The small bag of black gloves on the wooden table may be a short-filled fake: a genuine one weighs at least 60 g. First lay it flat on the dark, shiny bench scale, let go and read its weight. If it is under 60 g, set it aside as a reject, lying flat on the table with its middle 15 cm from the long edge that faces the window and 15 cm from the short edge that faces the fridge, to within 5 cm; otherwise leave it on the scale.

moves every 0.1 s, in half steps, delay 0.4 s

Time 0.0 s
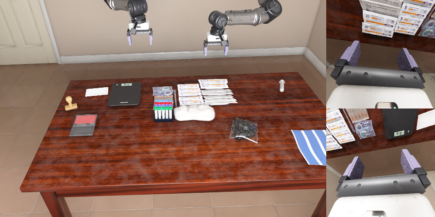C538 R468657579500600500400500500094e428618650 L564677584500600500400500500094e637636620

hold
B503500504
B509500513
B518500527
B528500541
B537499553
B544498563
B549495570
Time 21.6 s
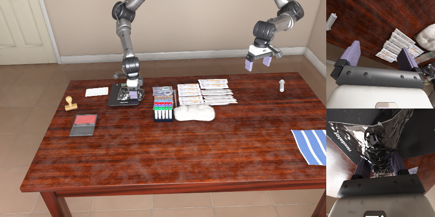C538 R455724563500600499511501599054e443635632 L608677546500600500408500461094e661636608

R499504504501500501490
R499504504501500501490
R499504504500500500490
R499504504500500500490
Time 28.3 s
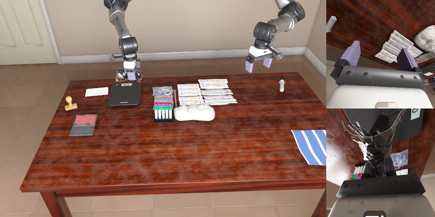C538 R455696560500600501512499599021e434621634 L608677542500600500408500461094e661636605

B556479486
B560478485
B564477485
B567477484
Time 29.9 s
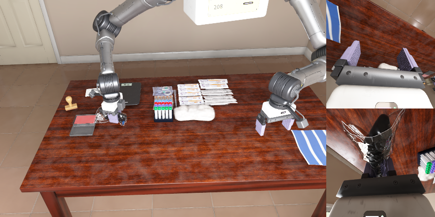C538 R444696475500600500528500596021e435621553 L592677431500600500403500477094e655636487

B517496496
B509498498
hold
hold
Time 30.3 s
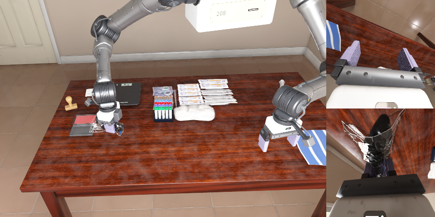C538 R443696462500600500531500595021e436621538 L590677415500600500402500479094e653636466

hold
hold
hold
R476500498500492500500
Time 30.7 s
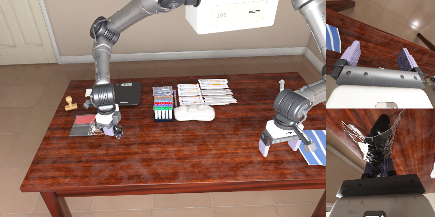C538 R442696458500600501532499595021e436621534 L589677410500600500402500480094e653636460

R450500499500484500500
R428498498500476500500
R421498496500472500500
R421500496500468500500e486486488
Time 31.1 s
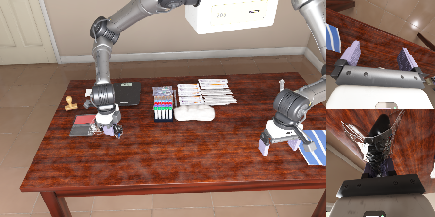C538 R442696458500600501531499595021e436621534 L589677410500600500402500480094e653636461

R426504497500466500500e493496489
R431508500500466500500
R432510498499466502500
R430514497499466502500
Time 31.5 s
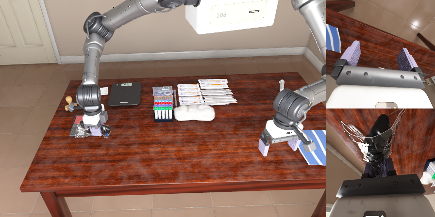C538 R429696458500600501516499599021e431616532 L589677410500600500402500480094e653636460

R432520498500466500500
R435530497500464500500
R437542496500464500500
R444562498500468500500
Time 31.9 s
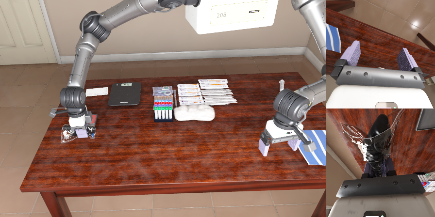C538 R412698457500600500488500599021e428614528 L589677410500600500402500480094e653636460

R454576499499472502500
R473580498499482502500
R491576499
R500562500
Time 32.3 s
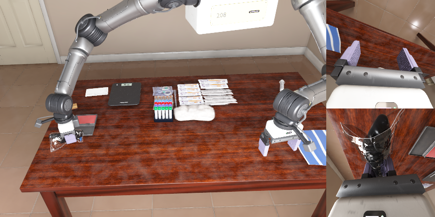C538 R400704457500600500467500594021e425614520 L589677410500600500402500480094e653636460

R502546501
R500528500
R500514500500500500540
R500504500500500500540
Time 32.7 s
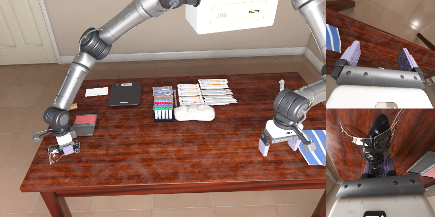C538 R393720456500600500454500589021e429624510 L589677410500600500402500480094e653636460

R500500500500500500540
R500500500500500500540
R500500500500500500540
R500500500500500500540
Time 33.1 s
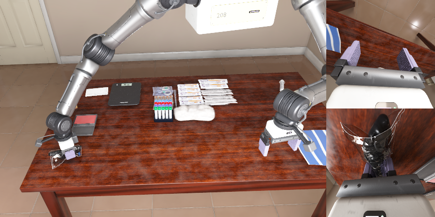C538 R393727456500600500454500589021e432629506 L589677410500600500402500480094e653636460

R500500500500500500538
hold
hold
hold
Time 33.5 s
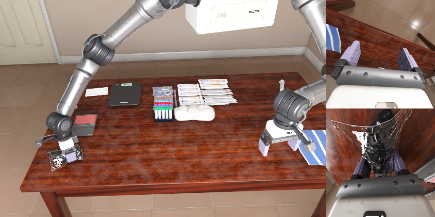C538 R393727456500600500454500589061e432629506 L589677410500600500402500480094e653636460

hold
hold
hold
hold
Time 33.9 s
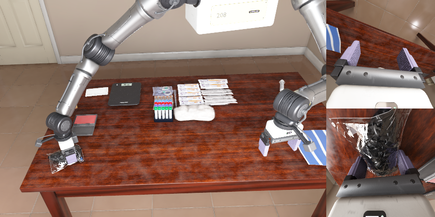C538 R393727456500600500454500589077e432629506 L589677410500600500402500480094e653636460

R500482500
R500462500
R497442501
R499430502
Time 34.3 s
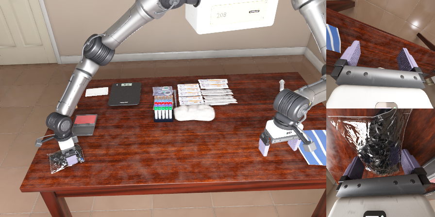C538 R393727456500600500454500589094e432629506 L589677410500600500402500480094e653636460

R505418503
R515408506
R534410513e485444558
R552420518e511478573
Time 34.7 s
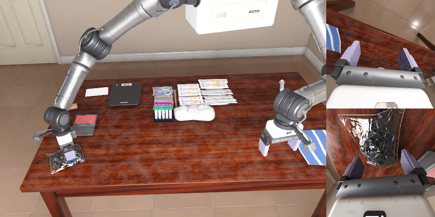C538 R393720456500600500454500589094e429624511 L589677410500600500402500480094e653636460

R567436525e539518580
R571452529e557542577
R564466525e557544561
R552478518e548540541
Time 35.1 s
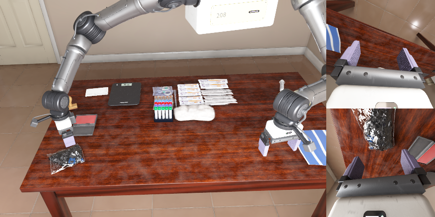C538 R397702458500600500454500589094e424611521 L588677410500600500402500480094e653636460

R531488511e533530523
R513496505e520522509
Re511512502
R501500498
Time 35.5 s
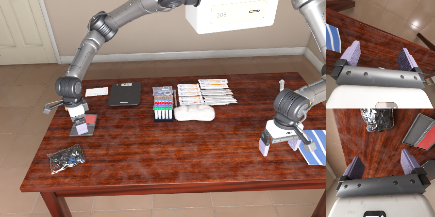C538 R410690463500600500454500589094e434617536 L589677410500600500402500480094e653636460

hold
hold
hold
hold
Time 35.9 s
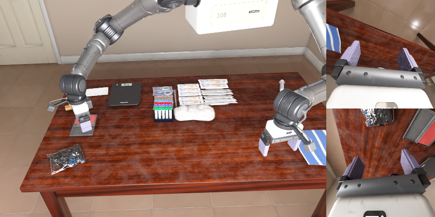C538 R414689464500600500454500589094e439622540 L589677410500600500402500480094e653636460

hold
hold
hold
hold
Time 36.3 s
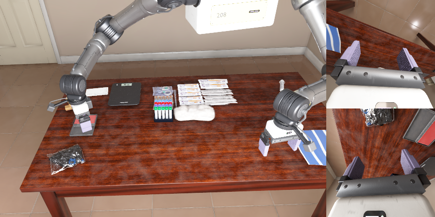C538 R414689464500600500454500589094e439622539 L589677410500600500402500480094e653636460

hold
hold
hold
hold
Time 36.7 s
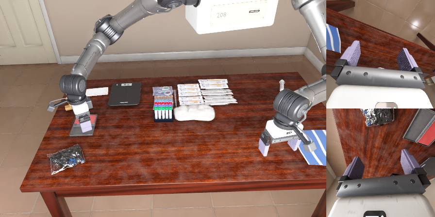C538 R414689464500600500454500589094e439622539 L589677410500600500402500480094e653636460

done
